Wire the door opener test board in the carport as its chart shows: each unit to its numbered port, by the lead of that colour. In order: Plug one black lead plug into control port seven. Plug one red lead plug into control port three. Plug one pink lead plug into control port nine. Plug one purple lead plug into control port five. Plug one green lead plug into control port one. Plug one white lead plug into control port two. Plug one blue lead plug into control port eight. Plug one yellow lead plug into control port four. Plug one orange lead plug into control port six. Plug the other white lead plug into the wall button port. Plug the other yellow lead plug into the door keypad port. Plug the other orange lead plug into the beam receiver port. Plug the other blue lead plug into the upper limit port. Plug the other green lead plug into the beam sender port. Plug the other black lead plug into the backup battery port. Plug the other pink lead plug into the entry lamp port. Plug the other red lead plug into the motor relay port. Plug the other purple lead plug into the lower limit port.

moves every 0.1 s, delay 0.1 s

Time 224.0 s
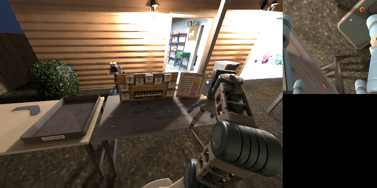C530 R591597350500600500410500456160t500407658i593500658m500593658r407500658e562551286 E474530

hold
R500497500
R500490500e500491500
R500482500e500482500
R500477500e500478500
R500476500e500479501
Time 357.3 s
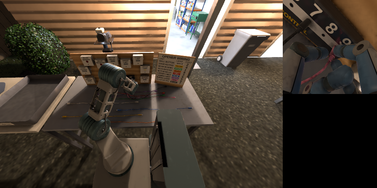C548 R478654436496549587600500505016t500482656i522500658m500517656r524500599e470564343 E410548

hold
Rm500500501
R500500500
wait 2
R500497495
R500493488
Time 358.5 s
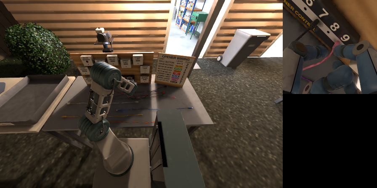C548 R474647425492554584600500509021t500480657i522500658m500520657r524500599e465555332 E410548

R449483495479484496500
R447486498479483494500
R446490498480483493500
R445494498480483491500
R445497499481483490500
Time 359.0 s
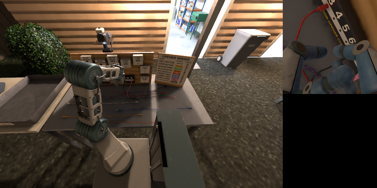C548 R447639421477581555592500538021t500480657i522500658m500520657r524500599e450550325 E410548

R445500499482483490500
R445502499483483489500
R445507499484483487500
R445512498484484486500
R448517498486485487500
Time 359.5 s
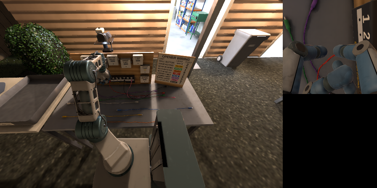C548 R417640419485597518575499566021t500480657i522500658m500520657r524500599e438557339 E410548

R454522498489486488500
R467528497493490491500
R479531497496494494500
R490531499498497497500
R496528500499498499500
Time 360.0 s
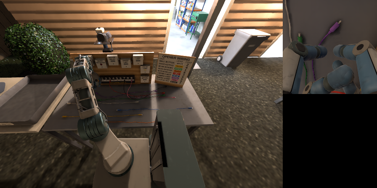C548 R397653417503600498560500580021t500480657i522500658m500520657r524500599e422574353 E410548

R500522500
R501515499501500500500
R500508499
R500502500
hold
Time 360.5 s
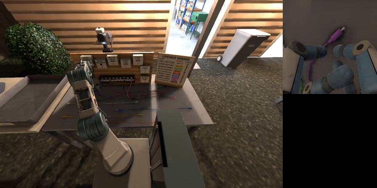C548 R396664417504600497559500581021t500480657i522500658m500520657r524500599e420578355 E410548

hold
R500500500t500504500i506500499m500496500
hold
Ri506500499
Ri508500500
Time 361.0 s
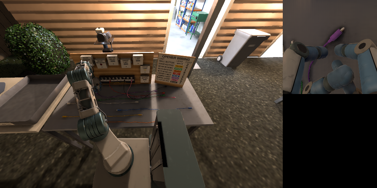C548 R396664417504600497559500581016t500483657i526500657m500518657r524500599e420578355 E410548

Ri509500500
Ri509500501
Ri510500501
hold
Ri505500500
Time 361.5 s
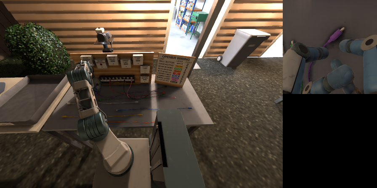C548 R396664417504600497559500581013t500484657i538500657m500516657r524500599e420578355 E410548

hold
hold
R496505499
R493510498
R490513497
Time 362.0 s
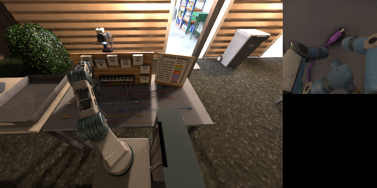C548 R395665417504600497559500581013t500484657i543500658m500516657r524500599e420578355 E410548

R490514497500499500500
R493512499
R497509500
R500505501
R500503500
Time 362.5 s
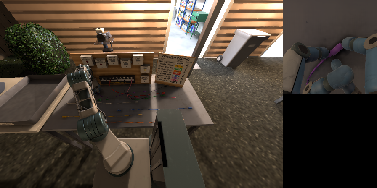C548 R391671416504600497558500582013t500484657i543500658m500516657r524500599e417582356 E410548

R500502500i501500500
hold
hold
hold
hold
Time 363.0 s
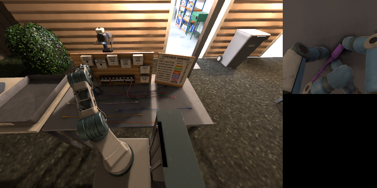C548 R391672416504600497558500582013t500484657i544500658m500516657r524500599e417582356 E410548

Ri499500500
Rt500504500m500496499
hold
Rt500504500i499500500m500496499
Rt500506499m500496499
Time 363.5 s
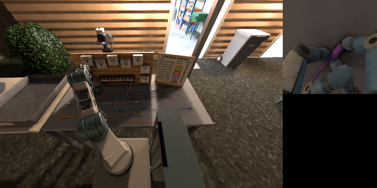C548 R391672416504600497558500582007t500487657i543500658m500513656r524500599e417582356 E410548

Rt500506498m500496499
Rt500507497m500495498
Rt500507496m500494497
hold
Rt500506497
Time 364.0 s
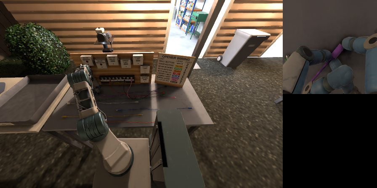C548 R391672416504600497558500582002t500491656i543500658m500512657r524500599e417582356 E410548

hold
Ri501500500
hold
hold
R500497500
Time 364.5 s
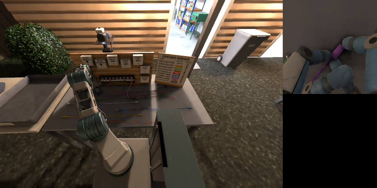C548 R391672416504600497558500582002t500492656i543500658m500513657r524500599e417582356 E410548

R500493500i499500500
R500487500
R500484500
R500486500
R500490500
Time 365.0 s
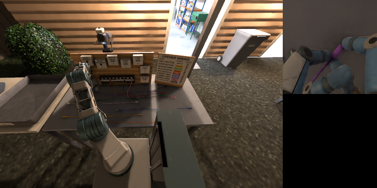C548 R391667416504600497558500582002t500492656i543500657m500513657r524500599e418580355 E410548

hold
hold
R500500500
hold
Ri491500500
hold
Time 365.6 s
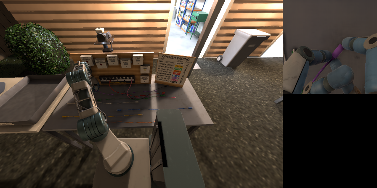C548 R391665416504600497558500582002t500492656i542500658m500513657r524500599e418580355 E410548

Ri491500500
Ri491500500
hold
Ri493500499
Ri496500499
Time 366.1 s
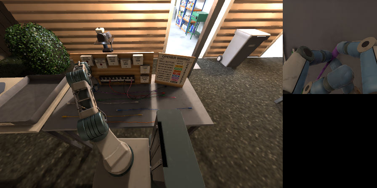C548 R391665416504600497558500582002t500492656i530500658m500513657r524500599e418580355 E410548

hold
hold
hold
Ri494500500
Ri494500501
Ri494500501
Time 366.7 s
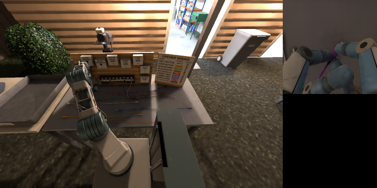C548 R391665416504600497558500582002t500492656i526500658m500513657r524500599e418580355 E410548

Ri493500500
Ri494500499
Ri495500497
hold
hold
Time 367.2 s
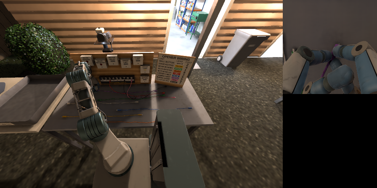C548 R391665416504600497558500582002t500492656i520500658m500513657r524500599e418580355 E410548

hold
R500493500
R500485500
R502474500501502501500
R506466500502504503500
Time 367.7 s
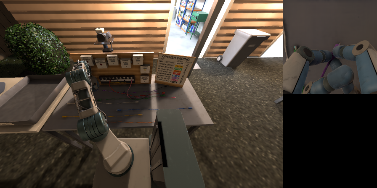C548 R391660416504600497558500581002t500492656i520500657m500513657r524500599e418578354 E410548

R517465500506509507500
R528470498510515511500
R534476495512519513500
R535480495513519513500
R535484496515519512500
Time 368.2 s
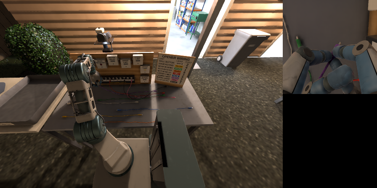C548 R403645416488598515576499565002t500492656i520500657m500513657r524500599e429561342 E410548

R536487495516520511500
R535490494517520510500
R535494495517520508500
R534497496518519506500
R533500497518519505500
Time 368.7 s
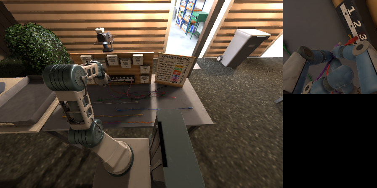C548 R423639414482585550595500532002t500492656i520500657m500513657r524500599e437550320 E410548

R532504500518519503500
R529508505517518502500
R522513512513514501500
R514516518509509500500
R507517521505504499500
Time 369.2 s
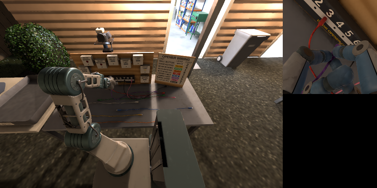C548 R438642418497565576600501503002t500492656i520500657m500513657r524500599e437549315 E410548

R502516520502502499500
R501514517
R500511513
hold
R499501502
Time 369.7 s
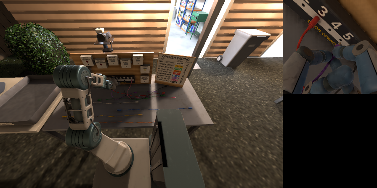C548 R439649426500563577600500500002t500492656i520500657m500513657r524500599e438554327 E410548

hold
hold
R501502504498500500500
R502503508497500500500
R502505511496501500500
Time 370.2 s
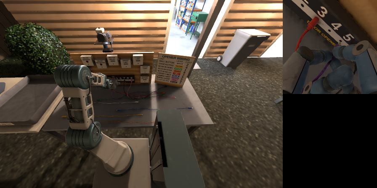C548 R439650428500565576600500500002t500492656i520500657m500513657r524500599e438555328 E410548

R502505510496501500500
R502505507
R503505505
R503504504
R502504503
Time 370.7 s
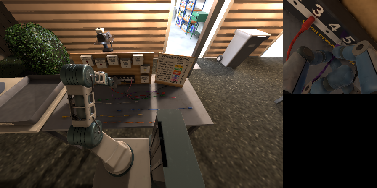C548 R441653432501568574600500499002t500492656i520500657m500513657r524500599e438557333 E410548

R502503503
R501502505i506500501
R500500505i510500502
R500499505i511500503
Ri506500502
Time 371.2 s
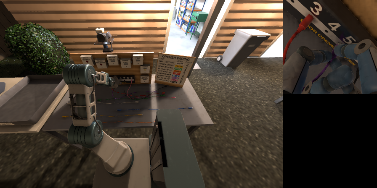C548 R441654433501568573600500499002t500492656i526500658m500513657r524500599e439558335 E410548

Ri499500500
Ri495500499
hold
hold
R499499504500500500500
